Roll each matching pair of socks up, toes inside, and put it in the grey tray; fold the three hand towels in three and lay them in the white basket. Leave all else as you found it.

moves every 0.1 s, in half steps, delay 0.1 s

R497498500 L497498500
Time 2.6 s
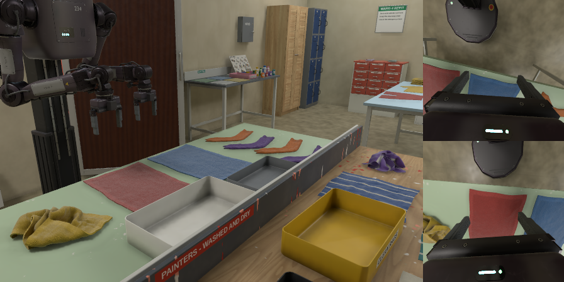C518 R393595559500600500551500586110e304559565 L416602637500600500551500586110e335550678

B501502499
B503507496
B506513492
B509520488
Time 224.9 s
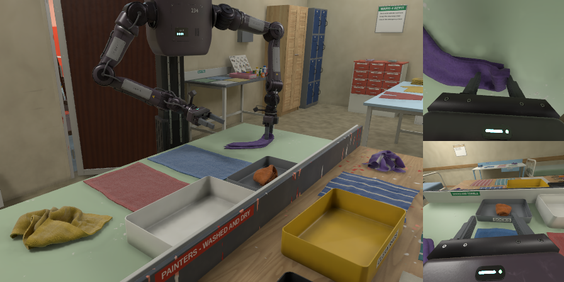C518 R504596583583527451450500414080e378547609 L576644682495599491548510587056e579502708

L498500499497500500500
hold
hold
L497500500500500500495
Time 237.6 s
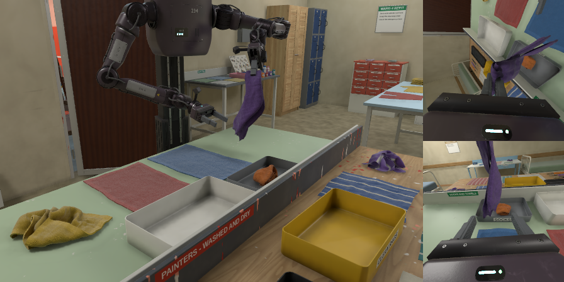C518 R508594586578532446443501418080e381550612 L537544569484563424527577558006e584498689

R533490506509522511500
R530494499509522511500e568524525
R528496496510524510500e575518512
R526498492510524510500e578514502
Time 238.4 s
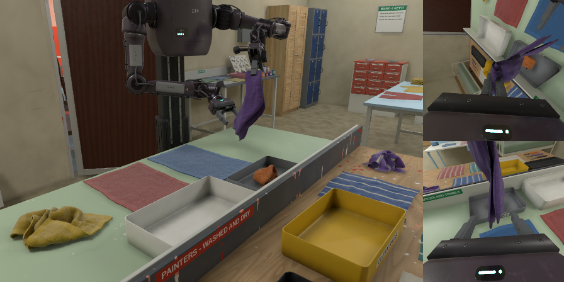C518 R522594583552551431420500440080e410558618 L537544570484563424527577558006e584498689

R515526466505506504500e532492469
R510522473503504502500e522492474
R506514482502502501500e516494482
R500506493e507496490
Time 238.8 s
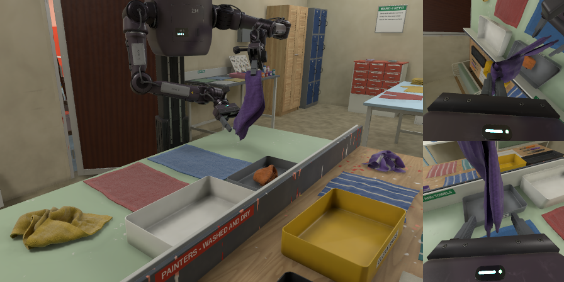C518 R525599576547554430417500444080e417556612 L537544569484563424527577558006e584498689

Re502500497
hold
R497498500
hold
hold
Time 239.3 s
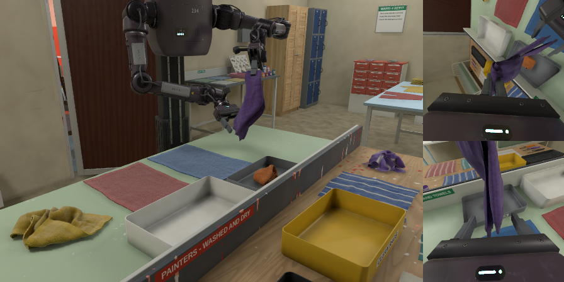C518 R525600575547554430417499444080e418556610 L537544570484563424527577558006e584498689

hold
hold
hold
hold
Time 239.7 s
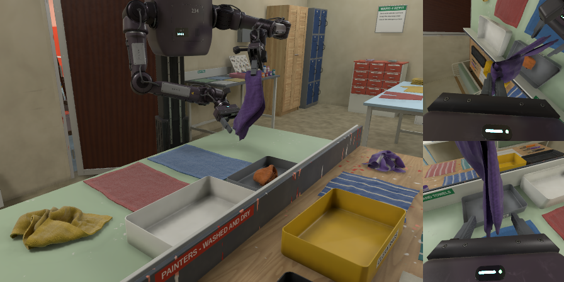C518 R525600575547554430417499444080e418556610 L537544570484563424527577558006e584498689

hold
hold
R497498500500502500496
hold
hold
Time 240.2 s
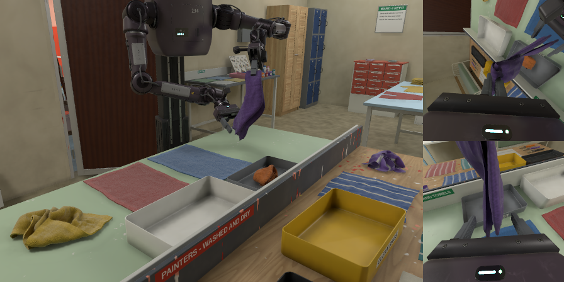C518 R525600575546554430417499444080e418556611 L537544570484563424527577558006e584498689

hold
R496498502501500498496
hold
R497500500500500500496
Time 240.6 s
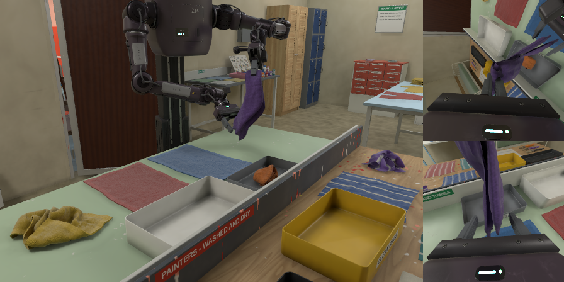C518 R525600575546554430417500445072e418556611 L537544570484563424527577558006e584498689

hold
R499498502500500500496
hold
R497498500500500500496
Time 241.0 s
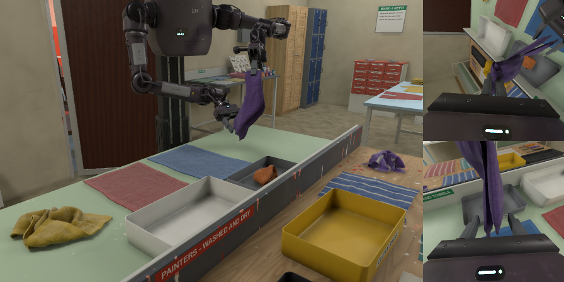C518 R525600575546555430417500445064e418556611 L537544570484563424527577558006e584498689

hold
R497498500500500500496
hold
R497498500498500499496
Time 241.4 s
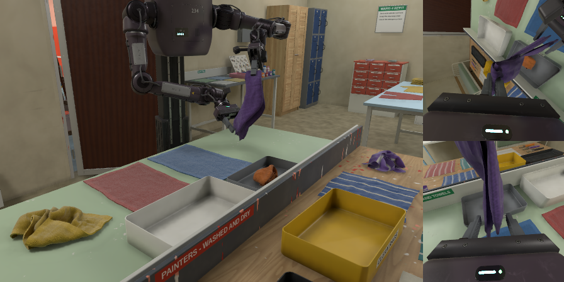C518 R525600575546555430417500445056e418556611 L537544570484563424527577558006e584498689

hold
R496498502500500500496
hold
R497498500500500500496
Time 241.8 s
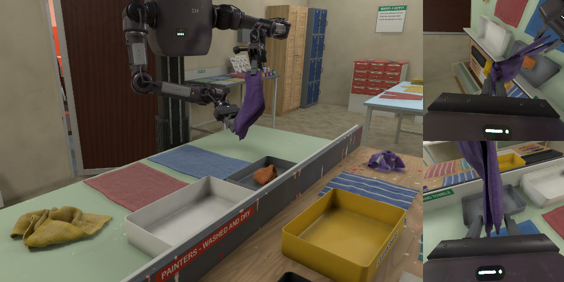C518 R525600575546554430417500445048e418556611 L537544570484563424527577558006e584498689

R497500500
R497500500500500500496
hold
R497498500500500500496
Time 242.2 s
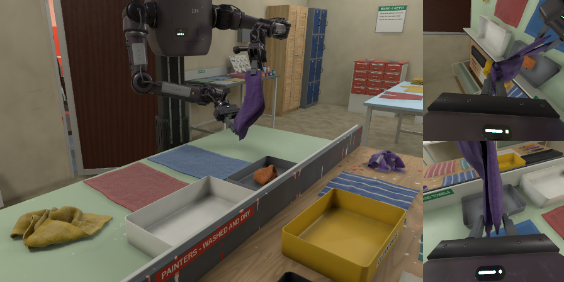C518 R525600575546554430417499445040e418556611 L537544570484563424527577558006e584498689

hold
R499498502501500498496
hold
R496498502500500500496
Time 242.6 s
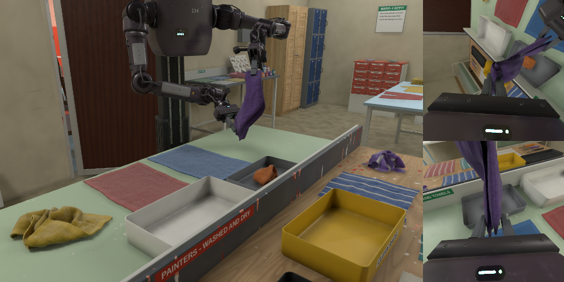C518 R525600575546555430417500445032e418556611 L537544570484563424527577558006e584498689

hold
R497498500500500500496
hold
R497498500498500499496
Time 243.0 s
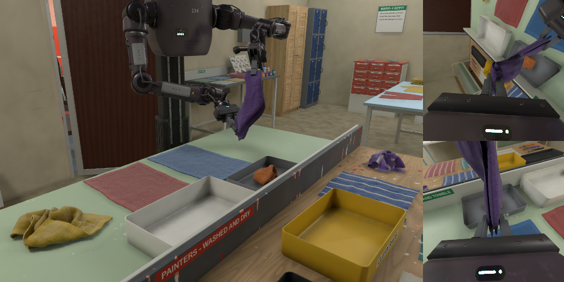C518 R525600575546555430417500445024e418556611 L537544570484563424527577558006e584498689

hold
R497498500500500500496
hold
R497498500500500500496
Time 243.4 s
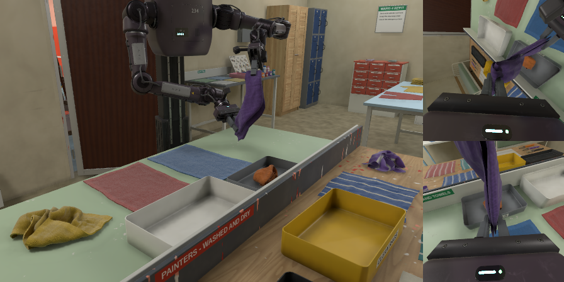C518 R525600575546554430417500445016e418556611 L537544570484563424527577558006e584498689

hold
R496498502500500500497
hold
R497500500500500500497
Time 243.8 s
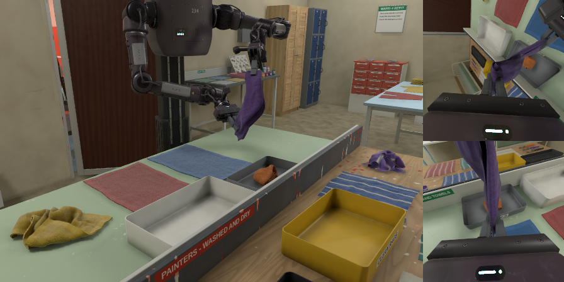C518 R525600575546555430417500445008e418556611 L537544570484563424527577558006e584498689

hold
R499498502
hold
hold
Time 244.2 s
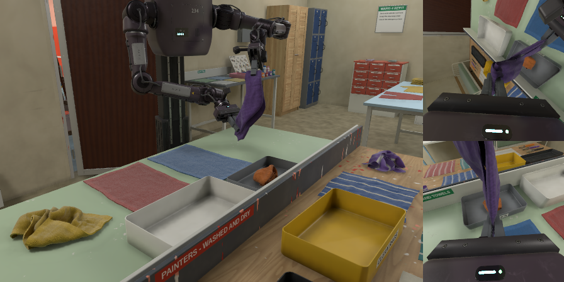C518 R525600575546555430417500445004e418556611 L537544570484563424527577558006e584498689

hold
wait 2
R497498500502500494500 L498500503
R498498499505500489500 L500500507
R497498498508500486500 L502500514499502502500
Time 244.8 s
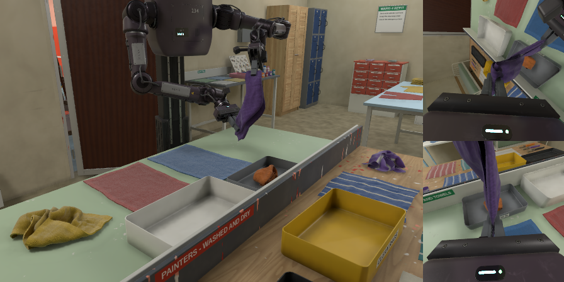C518 R526600575548554431417503445004e418556611 L537544570484563424527577558006e584498689

R497496498511500481500 L502500518
R498496499514500478500 L503500520497502500500
R500496497515502476500 L503500520496502502500
R500498497516502477500 L504504522
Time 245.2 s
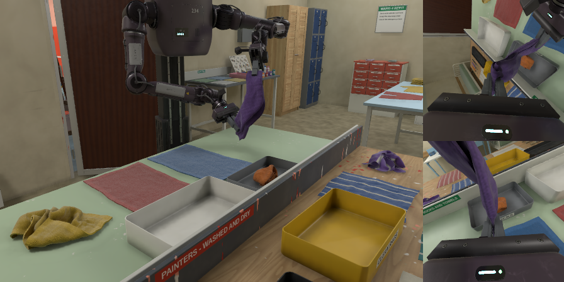C518 R526600575555553435418519446004e412556610 L539544574482562424527578557006e584497694

R500498497516502477500 L504506522499502502500
R498498499516504477500 L503504520497502500500
R497498498518504478500 L502504521496502502500
R498496499518504478500 L504506522
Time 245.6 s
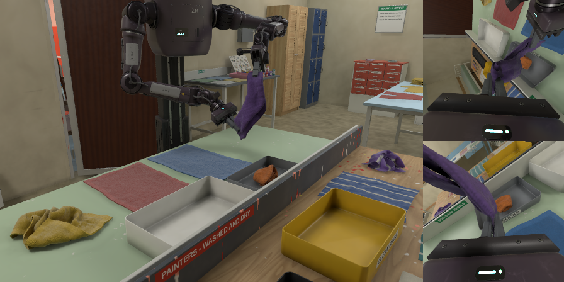C518 R526600574562551440422540452004e407556611 L540545578480560423527579555006e583495700

R498498499518506478500 L502506521499502502500
R498498499518506481500 L500508520499502502500
R498496499518506481500 L502508521
R498496499520506480500 L502508521496502502500
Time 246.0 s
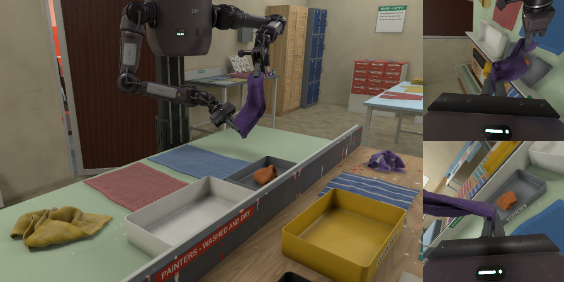C518 R526599573567549445427557462004e403556613 L541547583479559422526580554006e582493706

R497498498521506481500 L502508521
R498498499521506481500 L500508520
R498498499521508481500 L499510522499502502500
R498498499521508481500 L500512520498502503500
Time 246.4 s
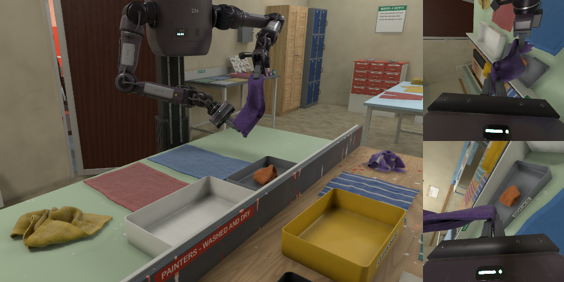C518 R527599573572547449436573476004e400556615 L542550587477558422526581553006e581490711

R497498500521508481500 L499512519
R497498500523508482500 L497514518497500500500
R498496499523508482500 L495514516496502502500
R497496500522510484500 L498516516
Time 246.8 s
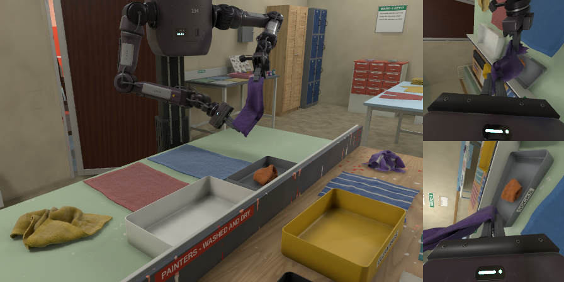C518 R527599573575545452445584494004e399557617 L542553591476556421525582551006e579488714

R497498500522510484500 L499516514499502502500
R498498499523512482500 L497516515499502502500
R497498500523512482500 L497514515496500502500
R497498500523512482500 L497516515496500502500
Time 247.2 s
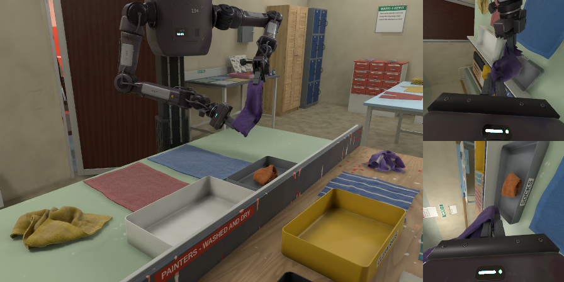C518 R527599572577544454457589513004e399557621 L543557594474555421525583549006e579487716

R497498500523512482500 L495518514499502502500
R497498500525512483500 L495516514499502502500
R498496499525512483500 L496516512497502500500
R497498500523512482500 L496516512497502500500
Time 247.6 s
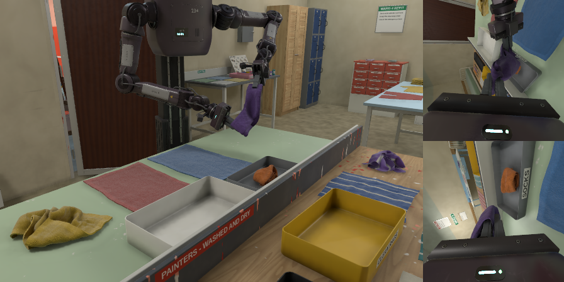C518 R527598572579542454471590533004e399558625 L542561597472553420524584548006e578487717

R497498500523512482500 L496516512498502503500
R499498502523512482500 L496516512
R498498503523514485500 L495518511497500500500
R497498500523514485500 L495518511497502500500
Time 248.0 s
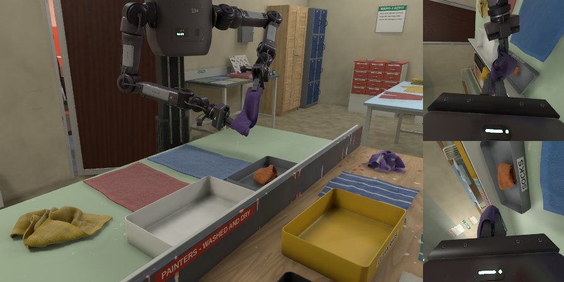C518 R527598572580539454487585551004e400558629 L542565599471552419523586546006e578487717

R497498500525512483500 L496516509499502502500
R497500500523512482500 L496516509498502503500
R497498500523512482500 L494520508
R497498500525512483500 L494520508497500500500
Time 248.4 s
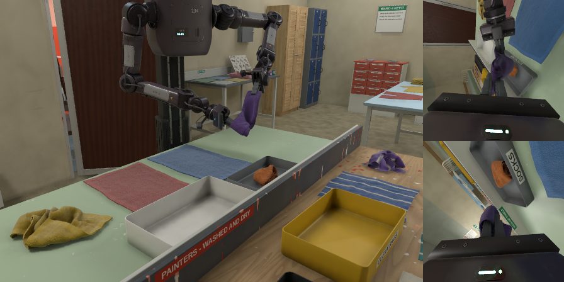C518 R527598572580538453503575566004e402558633 L542569601469550419523587545006e578489717

R497498500526512482500e512500524 L494518508497502500500
R497496500526512482500 L496520509499502502500
R496498502525510483500 L494520508498502503500
R499496502523510482500 L494520505
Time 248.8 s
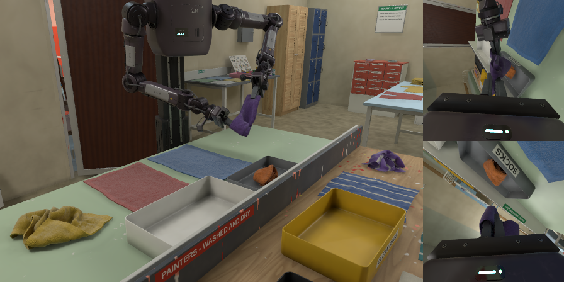C518 R527598572581536453519560578004e404558638 L541574603467548419522587543006e578491716

R498498499523512482500 L494520505497500500500
R497498500525512483500 L494518505497500500500
R497498500525510483500 L494518505499502502500
R499496502523510482500 L493518503499502502500
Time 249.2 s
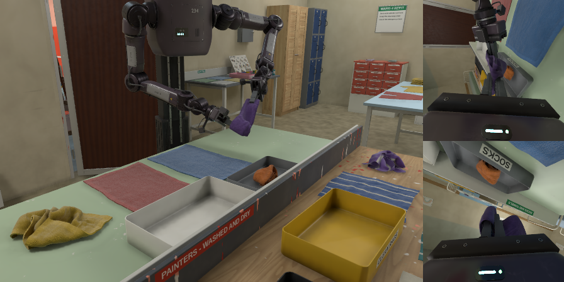C518 R527598572581534453532541585004e406558642 L541578604466547418521588541006e579493715

R497498500525512483500 L495520504497502500500
R497500500526510482500 L493520503496502502500
R497498500526510482500 L494518501
R497498500525510483500 L494518501499502502500
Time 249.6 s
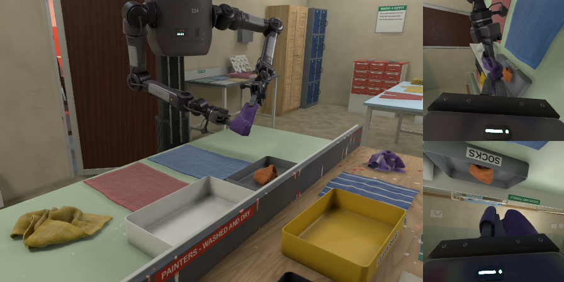C518 R527598572582532453543519588004e408557646 L540583604464544418521590539006e579497713

R497498500523510482500 L493516500499502502500
R496498502526510482500 L494514498
R497498500526510482500 L495510496497500500500
R497496500523510482500 L495504496496502502500
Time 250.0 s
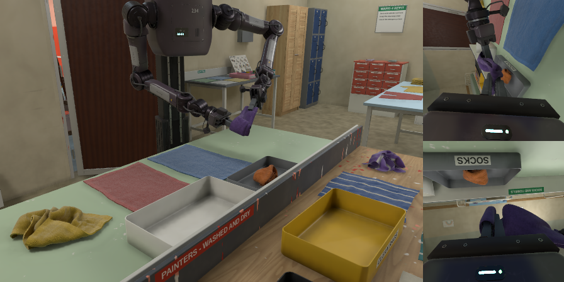C518 R527598572583530452551496586004e410557649 L539587604463544418520590539006e579500711

R497498500525508483500 L496500495
R497498500523508485500 L496498495499502502500
R497498500521508485500 L496498495
R499498502514506488500e501500496 L497498498497500500500
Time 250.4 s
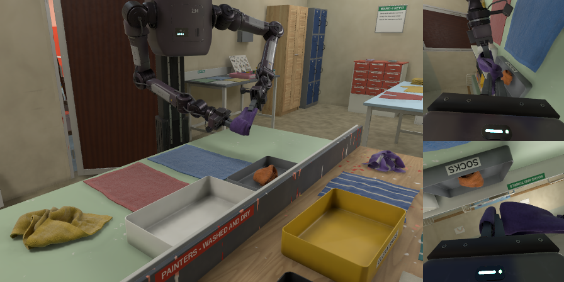C518 R527598572583528452555475580004e413556652 L539587603461542418519591537006e579502710

R497498500507502493500 L497498498
R496498499505500496500
hold
hold
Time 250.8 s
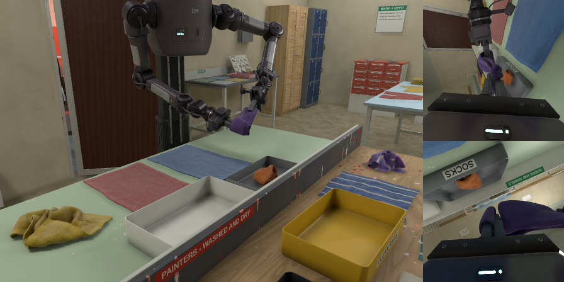C518 R527598572583527452555467577004e413556651 L539587602461541417519591536006e579502709

hold
R498498503504504498500 L497498500
R499498504509506494500e505500504 L496500499
R499500502518508488500e500502497 L495500496
R497500500523508485500e497502493 L496500495
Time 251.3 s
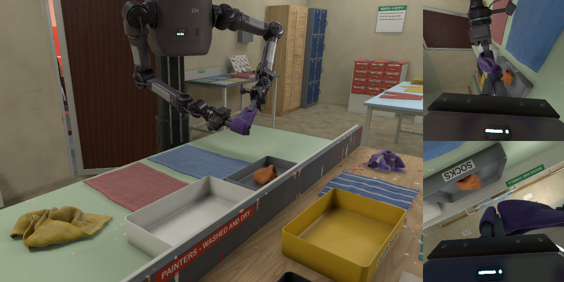C518 R527597573583527451556463574004e413556652 L539587602461541417519591536006e579502709

R497498500527508483500 L496500492
R497498500529510484500e503500500 L496500492
R497498500530510482500e497502493 L497500493
R497498500528510481500 L497500493
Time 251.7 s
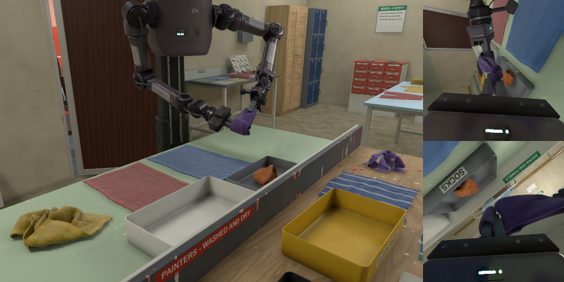C518 R527598572583527451555443561004e413556652 L538588600461541417519591536006e579504708

R497498500528510481500e503500500 L495500494
R496500502528508481500e498502496 L495500494
R497498500527508483500 L496500492
R497498500529510484500e503500500 L496500492
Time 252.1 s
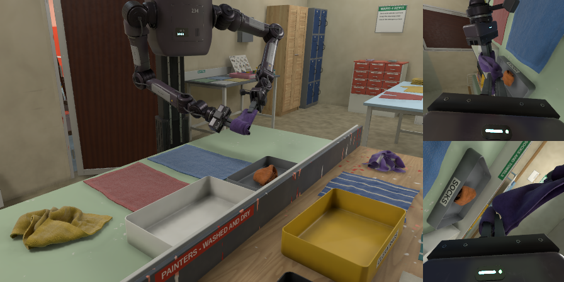C518 R527597572583526451549424542004e413556652 L538588599461541417519591536006e579505707

R499498502530510482500e497502493 L495500494
R497500500528510481500 L495500494
R497498500528510481500e503500500 L496500492
R496498502528508481500e497502493 L497500493
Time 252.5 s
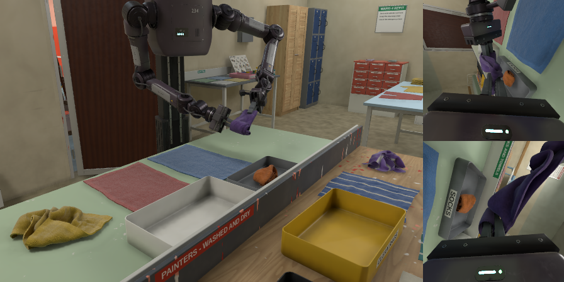C518 R527597572583526451540411520004e413556652 L538589597461541417519591536006e579506706

R497498500528508481500 L496500495
R497498500530510482500e503500500 L495500494
R499498502530510482500e497502493 L495500494
R497498500527508483500 L495500494
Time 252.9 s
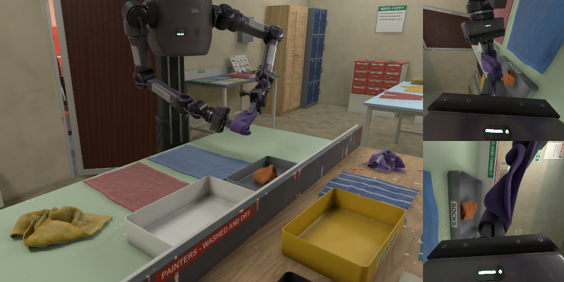C518 R527597572583526451528404497004e413556652 L538589595461541417519591536006e579507705

R497498500527508483500e504500501 L495500494
R496498502528510481500e500500497 L497500493
R497498500528510481500 L497500493
R497498500530508482500e503500500 L496500492
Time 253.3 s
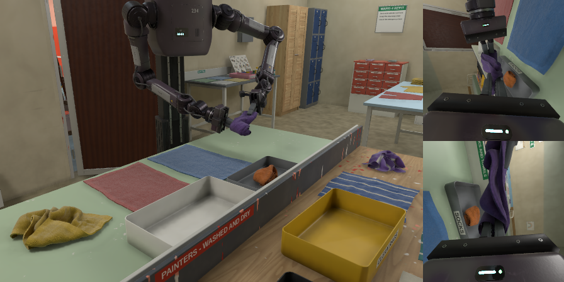C518 R527597572583525451514404474004e413556652 L537589593461541417519591536006e579508704

R497498500530508482500e497502493 L495500494499500502500
R497498500528510481500 L495500494
R497498500528510481500e503500500 L496500492500500500500
R496498502528508481500e497502493 L497500493
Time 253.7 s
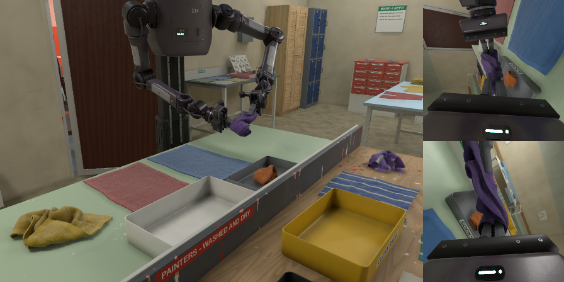C518 R527597572583525451498412453004e413556652 L537590592461540417518592536006e579509703

R497498500528508481500 L496500495
R497500500530508482500e504500501 L495500494
R499498502530508482500e497502493 L496500492e502502487
R497498500527508483500 L497500493
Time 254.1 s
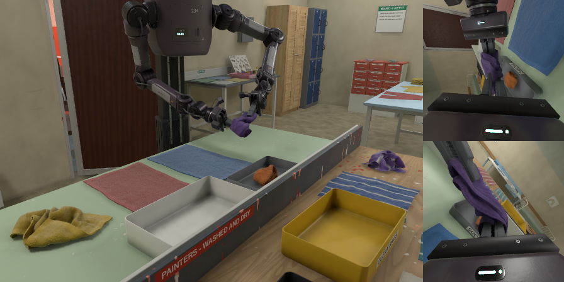C518 R527597572584525451483426435004e413556652 L537590590461541417519591536006e579510702

R497498500526508484500e501500498 L496500495
R496498502523508485500e496502492 L495502496
R497498500515506489500 L495500496
R497498500510504493500
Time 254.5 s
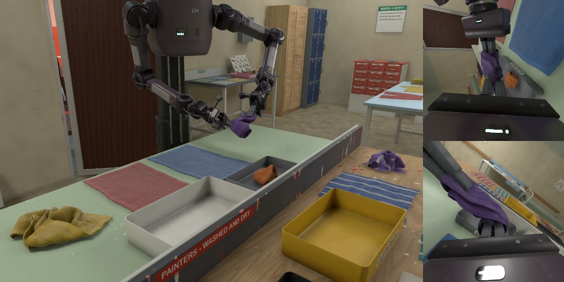C518 R527597572584524451471443423004e413556652 L536591588461541417519591536006e579510700

hold
L497498500
hold
L497498500
hold
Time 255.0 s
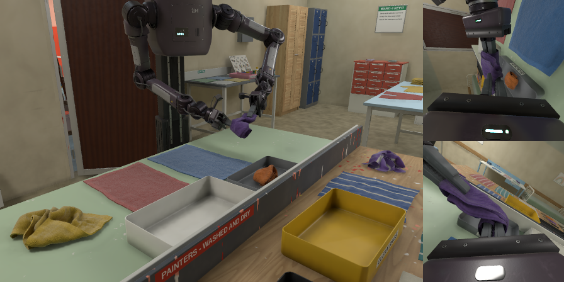C518 R527597572583524450468448421004e413556652 L536591588461541417519591536006e579511700

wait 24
R497498500508500496500 L497500500
R496498499515502493500 L497502498501500498500
R496498499521504488500e500502497 L494504495503500500500
R497500500526508484500 L492504494503500500500
